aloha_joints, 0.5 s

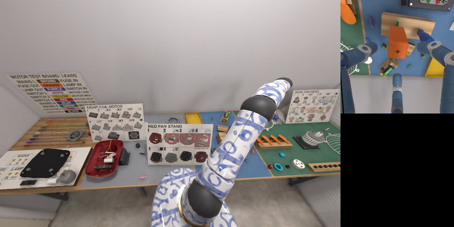R joints 54 46 -14 57 14 79 -121, 358 -505 1068, 5 5 -100, 59 80 7, 69, tips 0 -43 146, 37 21 146, -37 21 147. Torso joints 585. Base. Head -15 45. Camera 19 130 1612, 68 -18 -71, -26 -97 0
[0.947, 0.810, -0.244, 0.990, 0.243, 1.384, -2.104, 0.49, 0.000, -0.043, 0.146, 0.037, 0.021, 0.146, -0.037, 0.021, 0.147, 0.585, 0.000, 0.000, 0.000, -0.263, 0.787]

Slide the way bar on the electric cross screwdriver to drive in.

[0.935, 0.791, -0.361, 1.053, 0.410, 1.355, -1.364, 0.49, 0.000, -0.042, 0.146, 0.037, 0.022, 0.147, -0.037, 0.021, 0.147, 0.585, 0.000, 0.000, 0.000, -0.260, 0.786]
